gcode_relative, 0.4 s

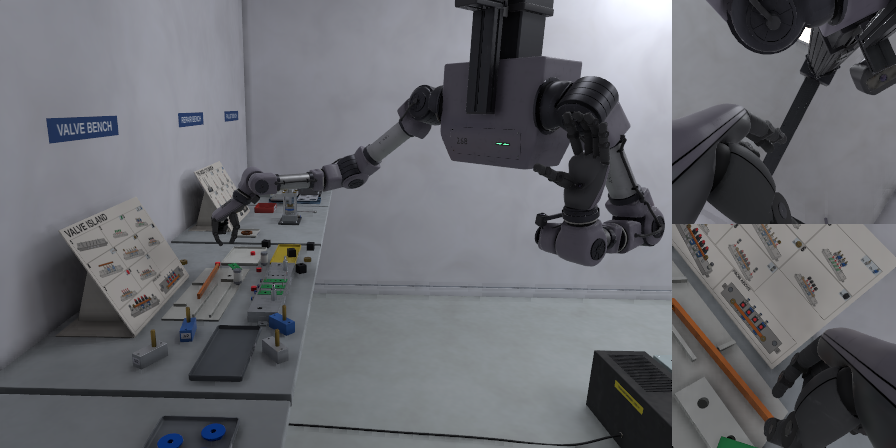R 492 -664 116, -3 -3 -100, 94 -33 -2, 10, tips 15 29 124, 22 64 125, 5 44 74, -11 40 66, -27 38 59. L 246 277 484, 76 -17 62, 61 -13 -78, 96, tips 15 12 123, 26 -105 124, 5 -106 125, -16 -106 122, -40 -102 103. Base. Camera 1110 743 545, -59 -77 -24, -80 60 1

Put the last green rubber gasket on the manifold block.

T1 G91 G1 X0.0 Y0.0 Z0.0 A0.0 B0.0 C0.0 S10.7
M100 (base) -24.9 -3.0 0.0
